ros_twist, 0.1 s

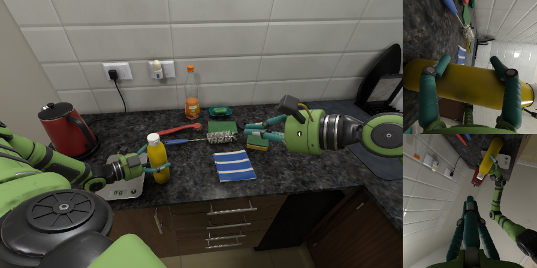R 445 173 1160, -3 90 -43, -44 -39 -80, 2. L 378 455 924, 95 -26 -20, 30 44 85, 83. Camera 115 53 1441, 58 47 -66, 63 -78 0

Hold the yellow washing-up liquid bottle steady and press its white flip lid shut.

right_twist: {linear: {x: 0.000, y: 0.000, z: 0.000}, angular: {x: 0.00, y: 0.00, z: 0.00}}
right_gripper: {position: 0.000}
left_twist: {linear: {x: 0.000, y: 0.000, z: 0.000}, angular: {x: 0.00, y: 0.00, z: 0.00}}
left_gripper: {position: 0.061}
